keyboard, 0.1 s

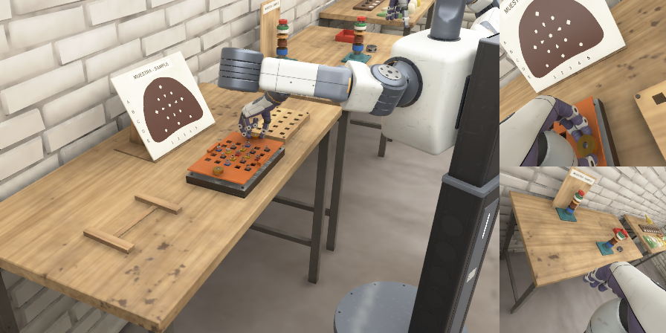R 513 398 1739, 0 100 0, -24 0 97, 96, tips 15 -12 123, 21 106 124, 4 106 125, -13 107 122, -28 104 102. L 20 664 1383, 1 100 0, 97 -1 -22, 22, tips 15 -27 124, 23 -65 125, 6 -65 125, -10 -40 59, -21 -40 54. Base. Camera 726, 0 49 87, 100 0 0

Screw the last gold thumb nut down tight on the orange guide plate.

L> w1 e11 x15 thumb 0 -1 -1 middle 0 1 0 little 0 -1 -1
